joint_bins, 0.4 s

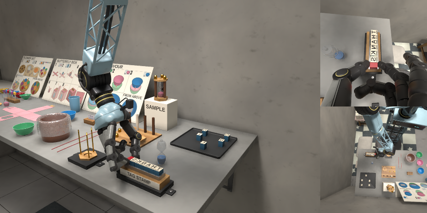R joints 46 62 40 134 70 -70 76, 486 -224 66, 2 -58 -82, -99 -14 7, 19, tips 0 -22 177, 30 91 178, 0 20 178, -30 -25 119. Torso joints 617. Base. Camera 88 -767 423, 67 69 -29, 71 -70 -1

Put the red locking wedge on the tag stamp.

128 128 128 128 128 128 128 65 128 114 129 128 128 128 128 137 129 128 128 128 128 128 128 128
